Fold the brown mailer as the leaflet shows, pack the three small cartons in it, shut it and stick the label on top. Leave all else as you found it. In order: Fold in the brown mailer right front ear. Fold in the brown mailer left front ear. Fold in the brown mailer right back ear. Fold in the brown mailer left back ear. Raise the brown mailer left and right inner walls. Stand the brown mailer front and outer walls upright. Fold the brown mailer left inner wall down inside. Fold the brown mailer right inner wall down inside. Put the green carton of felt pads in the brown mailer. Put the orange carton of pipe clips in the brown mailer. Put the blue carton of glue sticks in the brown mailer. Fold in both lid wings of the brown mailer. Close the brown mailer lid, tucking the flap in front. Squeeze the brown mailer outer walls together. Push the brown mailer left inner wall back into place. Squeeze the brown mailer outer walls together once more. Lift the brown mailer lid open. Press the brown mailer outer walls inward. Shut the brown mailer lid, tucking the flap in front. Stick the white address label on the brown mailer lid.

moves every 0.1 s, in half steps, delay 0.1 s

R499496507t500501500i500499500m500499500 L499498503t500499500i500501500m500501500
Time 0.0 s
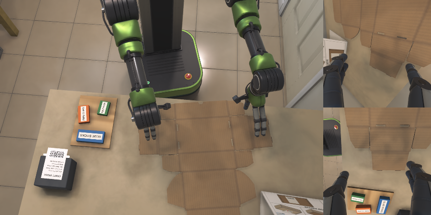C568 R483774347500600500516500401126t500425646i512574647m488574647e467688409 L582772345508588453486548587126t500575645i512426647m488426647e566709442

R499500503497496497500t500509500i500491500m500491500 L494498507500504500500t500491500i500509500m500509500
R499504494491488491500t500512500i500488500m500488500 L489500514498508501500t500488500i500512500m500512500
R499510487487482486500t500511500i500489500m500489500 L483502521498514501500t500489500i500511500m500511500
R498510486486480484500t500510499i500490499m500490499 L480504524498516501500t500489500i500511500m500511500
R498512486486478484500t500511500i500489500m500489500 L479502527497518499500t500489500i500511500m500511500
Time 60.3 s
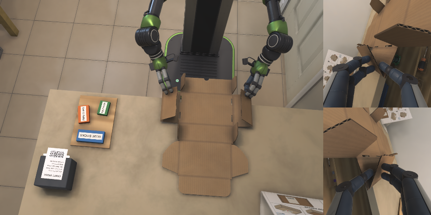C568 R504790385532533411478411459016t500483646i512518647m488516647e503739510 L585790379456533416484589544012t500513644i512478646m488488645e609739503

L501498502t500505501i500506500m500496501
Li500507500
R499498503i500496498 Li500508500
L501498502t500503501m500498501
Lt500501501i500506499
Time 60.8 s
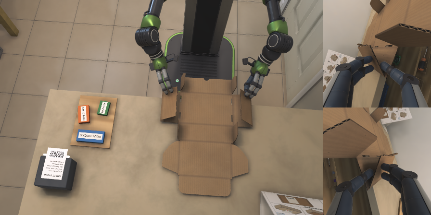C568 R504790385532533411478411459016t500483646i512516647m488516647e503739510 L585790379456533416484589544016t500516645i512483647m488485646e609739503

hold
L499498503
hold
Ri500498500
hold
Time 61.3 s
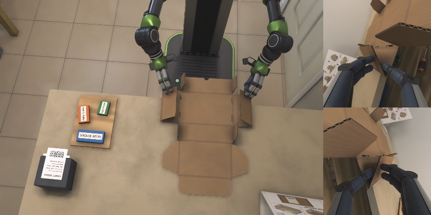C568 R504790385532533411478411459015t500483646i512515646m488516647e503739510 L585790379456533416484589544016t500517646i512485647m488484647e609739503

R499498503t500496500i500502500m500504500 L501498502t500503500i500500499m500497500
R493496503493502499500t500488500i500512500m500513500 L508496503495500502500t500512500i500489499m500488500
R486494504487504495500t500480500i500520500m500520500 L514494502487498506500t500520500i500483499m500480500
R482494504483506486500t500479499i500525499m500518500 L519494502485496516500t500524499i500478499m500481500
R480494505481506478500t500482499i500523498m500512500 L521494502486494526500t500521499i500477498
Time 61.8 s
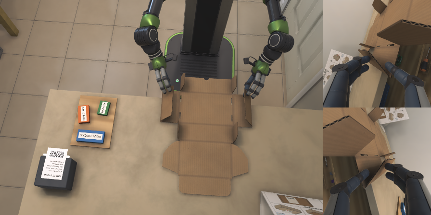C568 R503789385531529409476410463041t500471646i512529647m488530647e503739510 L586789379456529415482590540041t500530646i512474646m488471647e608738504

R480496505484508470500t500485499i500517498 L521494502487492534500t500516499i500481498
R479496503486510465500t500490499 L520496500491488537500t500509499
R479498503488512459500t500497500i500504500m500499500 L520496500492486541500t500503500i500497501m500501500
R479498503489512457500t500509500i500492501m500495499 L520498500495486542500t500488500i500511501m500507499
R481498502491514456500t500519498i500483501m500489498 L520498500498486543500t500477498i500520500m500514498
